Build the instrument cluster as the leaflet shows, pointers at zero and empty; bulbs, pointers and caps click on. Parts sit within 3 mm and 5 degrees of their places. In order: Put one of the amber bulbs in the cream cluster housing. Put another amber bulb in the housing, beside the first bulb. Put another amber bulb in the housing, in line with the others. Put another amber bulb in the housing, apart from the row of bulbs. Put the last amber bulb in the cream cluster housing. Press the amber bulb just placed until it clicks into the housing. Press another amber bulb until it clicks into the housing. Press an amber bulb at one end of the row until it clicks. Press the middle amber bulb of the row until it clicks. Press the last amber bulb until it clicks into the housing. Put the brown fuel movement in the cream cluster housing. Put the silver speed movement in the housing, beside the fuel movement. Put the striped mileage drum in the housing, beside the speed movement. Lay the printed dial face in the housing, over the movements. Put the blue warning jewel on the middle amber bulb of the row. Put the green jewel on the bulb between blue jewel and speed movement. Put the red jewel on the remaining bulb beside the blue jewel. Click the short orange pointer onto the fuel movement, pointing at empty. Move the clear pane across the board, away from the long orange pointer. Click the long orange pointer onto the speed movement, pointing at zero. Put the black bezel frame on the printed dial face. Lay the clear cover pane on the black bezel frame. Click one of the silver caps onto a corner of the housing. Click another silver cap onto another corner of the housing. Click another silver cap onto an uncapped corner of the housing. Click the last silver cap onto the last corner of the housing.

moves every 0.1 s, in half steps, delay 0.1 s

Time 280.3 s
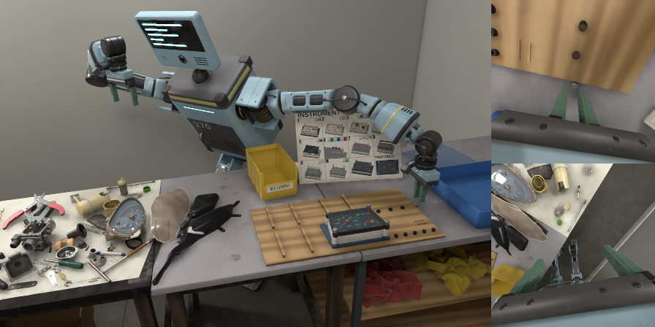C528 R372612601500600500419500559110e330592655 L642695529500600499483501599020e584613572

hold
hold
hold
hold
L500512500
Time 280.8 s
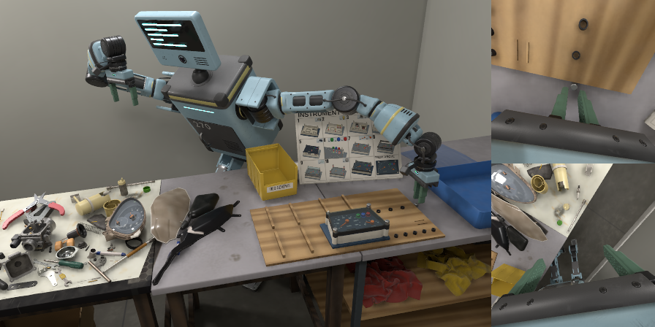C528 R372612601500600500419500559110e330592655 L642695529501600500483500599020e583613571

L500522500
L500524500
L500518500
L500510500
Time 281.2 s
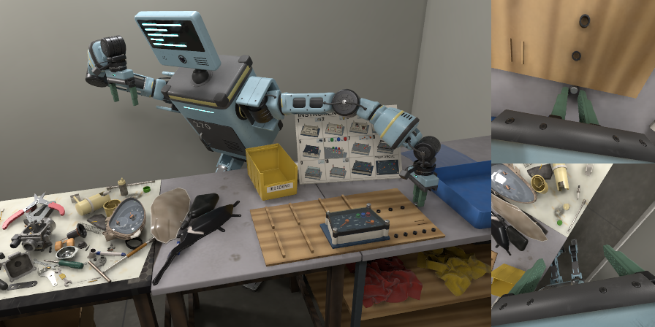C528 R372612601500600500419500559110e330592655 L642700529501600500483500599020e583616570

L500504500
L500502500
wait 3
L500500500500500500480
hold
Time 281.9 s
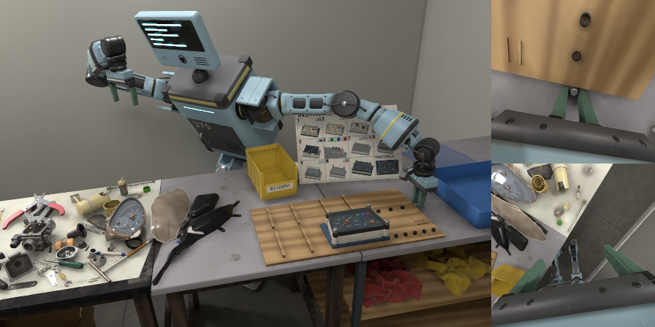C528 R372612601500600500419500559110e330592655 L642700529501600500483500599020e583617570

hold
hold
hold
hold
L498494501
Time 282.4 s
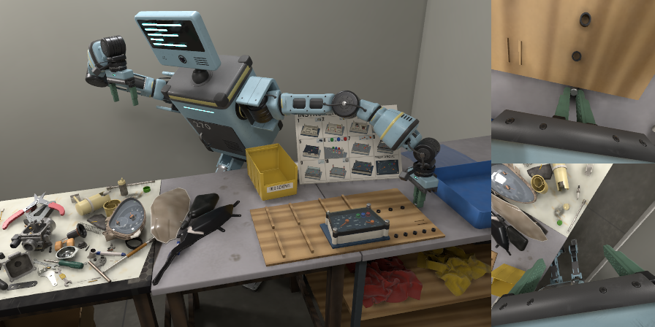C528 R372612601500600500419500559110e330592655 L642700529501600500483500599013e583617570

L498484501
L493468498
L482446495501502502500
L461432489501504502500
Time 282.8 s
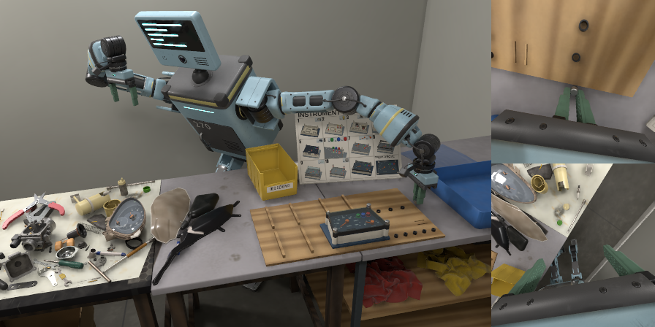C528 R372612601500600500419500559110e330592655 L641695529501600500484500599013e583613571

L440426481500504500500
L421438474498506501500
L410456471498508501500
L407476470501510502500
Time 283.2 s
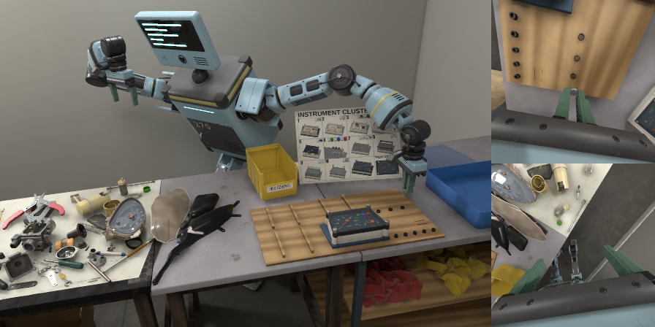C528 R372612601500600500419500559110e330592655 L627681524502600499488501599013e581596577

L407492470501510502500
L405500469501508502500
L405500471500508500500
L405500471500508500500
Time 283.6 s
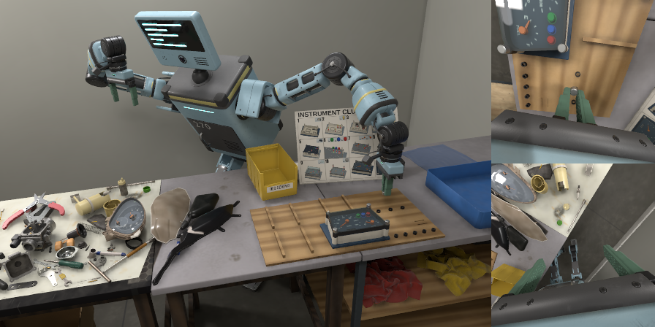C528 R372612601500600500419500559110e330592655 L605679517502600500495500600013e576586577

L405500471500508500500
L405500471499508502500
L405500471499508502500
L407500470500508500500
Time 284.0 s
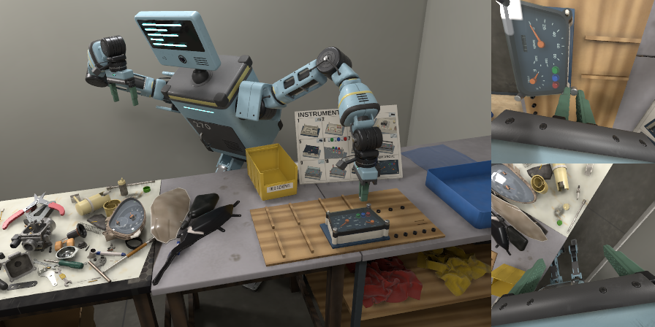C528 R372612601500600500419500559110e330592655 L584679510502600499502501600013e571580573

L407500470500508500500
L414500472500508500500
L426500477501508502500
L444500482
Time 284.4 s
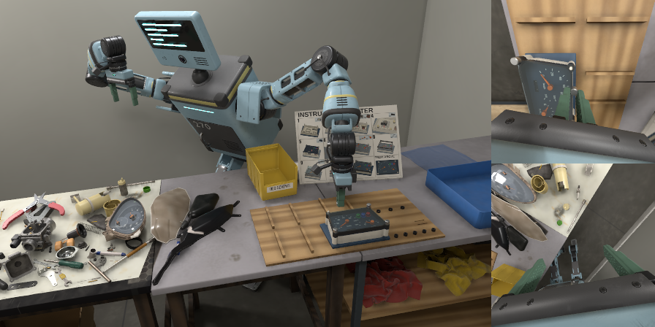C528 R372612601500600500419500559110e330592655 L564679504502600499508500600013e566578566

L465500488500502500500
L482504495500502500500
L493510498
L500510500
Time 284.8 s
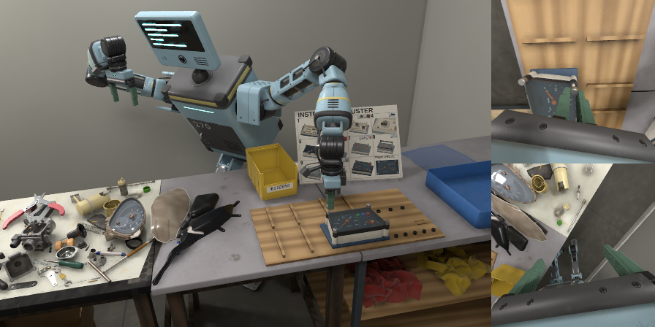C528 R372612601500600500419500559110e330592655 L557680502502600500510500599013e564578563

hold
hold
L500500500
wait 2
L500504500
L500510500498500499500
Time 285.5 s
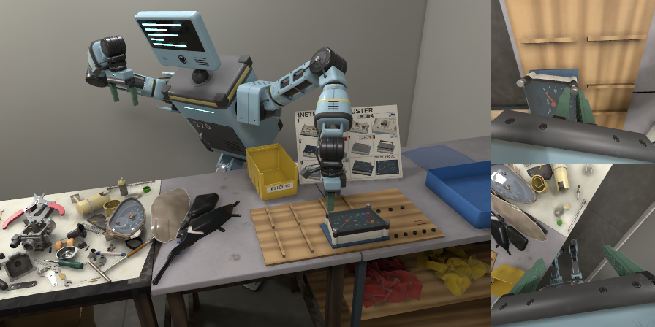C528 R372612601500600500419500559110e330592655 L558680502502600500510500599013e564579562

L500510500
L500508500
L500508500
L500508500
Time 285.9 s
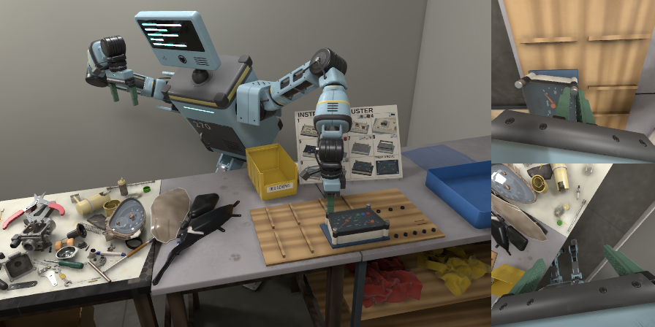C528 R372612601500600500419500559110e330592655 L558682501502600498510501599013e564579562

L500506500
hold
hold
hold
L500508500
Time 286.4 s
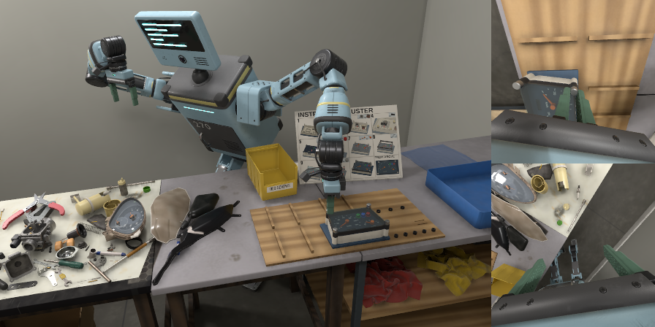C528 R372612601500600500419500559110e330592655 L558683501502600498510501599013e564580561

L500514500
L500516500
L500516500
L500512500
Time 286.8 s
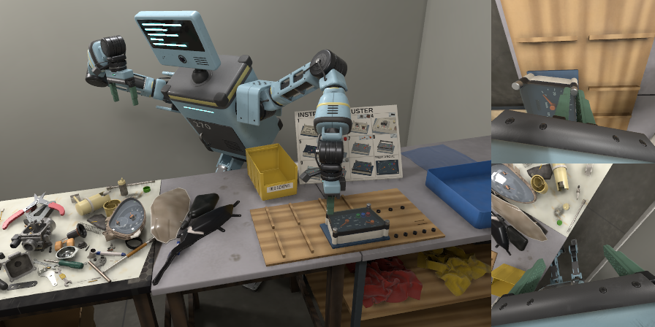C528 R372612601500600500419500559110e330592655 L558684501502600498510502599013e564580561

L500506500
L500500500
L500496500
L500494500
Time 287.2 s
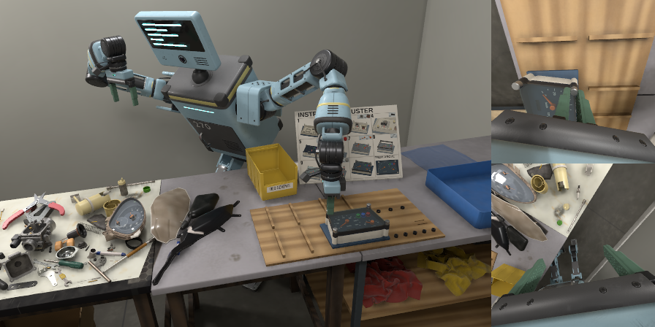C528 R372612601500600500419500559110e330592655 L558684501502600499510501599013e564580561

hold
hold
L500494500500500500510
hold
hold
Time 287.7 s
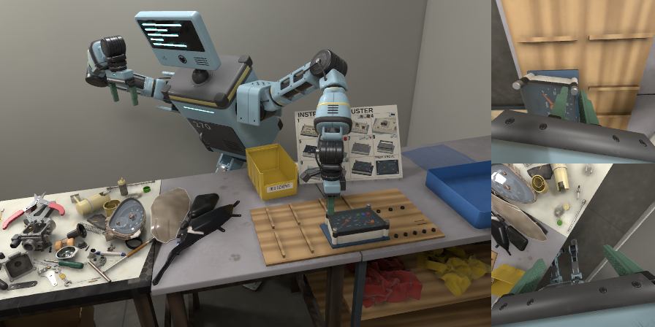C528 R372612601500600500419500559110e330592655 L558683501502600498510501599023e564580561

hold
L500498500
L500488500
L504472501
L516452504
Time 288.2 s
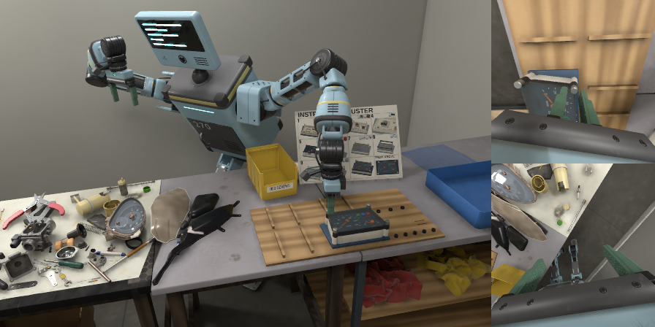C528 R372612601500600500419500559110e330592655 L558682501502600499510501599023e564579562

L533434506
L553420509
L568414510
L581416513
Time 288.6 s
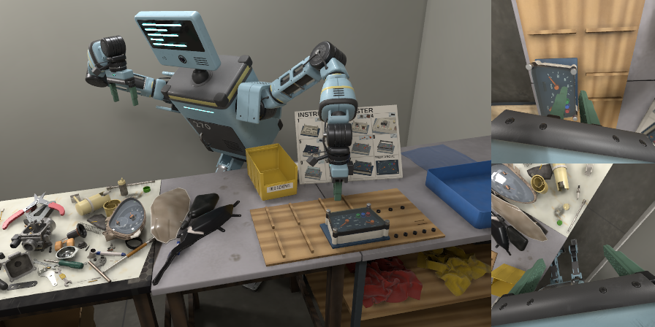C528 R372612601500600500419500559110e330592655 L565668503502600498510501599023e565574570

L590426514
L593444515
L593462515
L590482514502500501500
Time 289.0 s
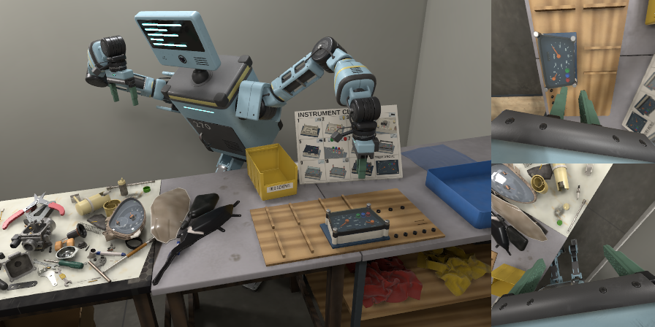C528 R372612601500600500419500559110e330592655 L584651506502600498510501599023e568574579

L590494514
L590500514
L593500515
L591500516
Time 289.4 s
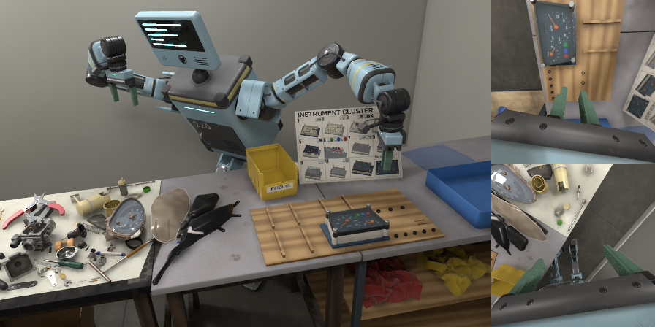C528 R372612601500600500419500559110e330592655 L604649510501600499510500600023e573580579

L584500514
L571502512
L552502507
L533500505
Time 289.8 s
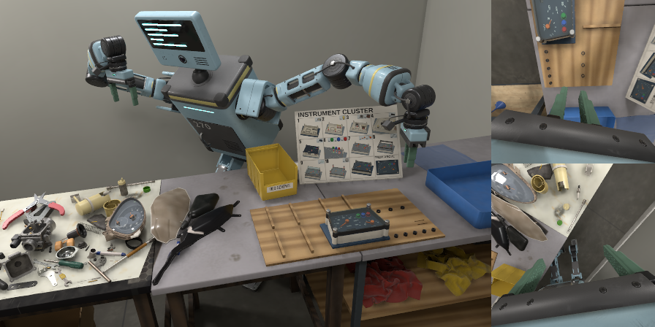C528 R372612601500600500419500559110e330592655 L623649513501600499510501600023e577589575

L518498503
L507500502500500500500
hold
hold
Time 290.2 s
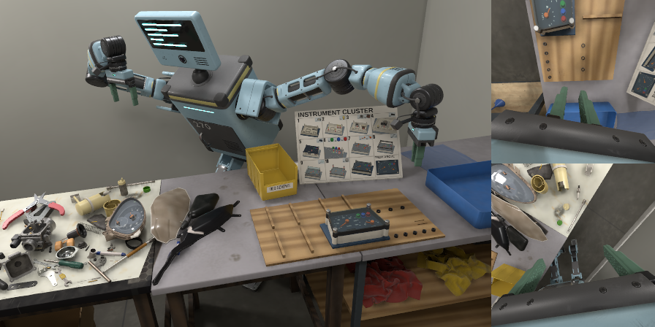C528 R372612601500600500419500559110e330592655 L628649514500600499510501600023e577592572

hold
hold
hold
hold
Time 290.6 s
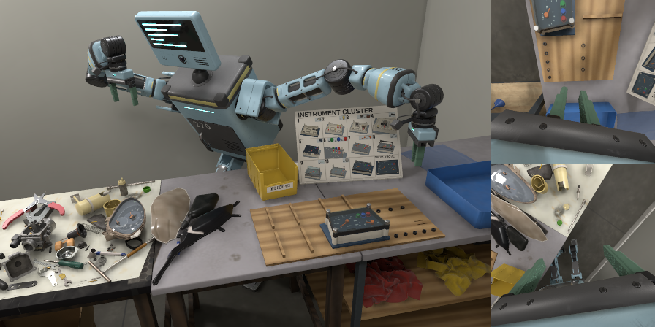C528 R372612601500600500419500559110e330592655 L627649514501600499510500600023e577592572

hold
hold
hold
hold
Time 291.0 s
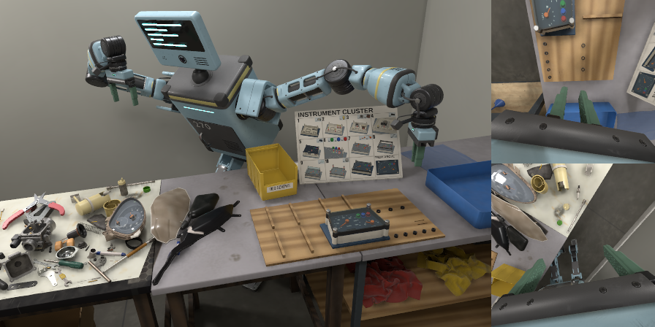C528 R372612601500600500419500559110e330592655 L627649514501600499510500600023e577592572

done
